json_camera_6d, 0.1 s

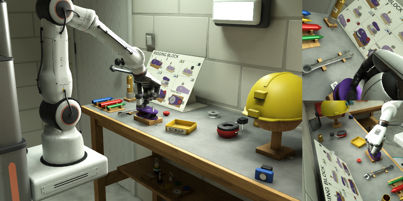R -35 35 1685, 2 97 25, 40 -24 89, 3, tips 25 49 154, 25 82 157, 9 64 89, -15 61 79, -31 59 72. Base. Camera 533, -1 -96 -26
{"arm": {"position": [-0.035, 0.035, 1.685], "rotation": [-0.918, -0.084, 0.388, 0.397, -0.237, 0.887], "gripper": 0.003, "thumb": [0.025, 0.049, 0.154], "index": [0.025, 0.082, 0.157], "middle": [0.009, 0.064, 0.089], "ring": [-0.015, 0.061, 0.079], "little": [-0.031, 0.059, 0.072]}, "base": [0.000, 0.000, 0.000]}

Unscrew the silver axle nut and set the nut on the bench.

{"arm": {"position": [-0.036, 0.035, 1.685], "rotation": [-0.974, -0.048, 0.222, 0.227, -0.252, 0.941], "gripper": 0.000, "thumb": [0.025, 0.053, 0.153], "index": [0.026, 0.076, 0.154], "middle": [0.009, 0.063, 0.089], "ring": [-0.015, 0.062, 0.079], "little": [-0.030, 0.059, 0.072]}, "base": [0.000, 0.000, 0.000]}
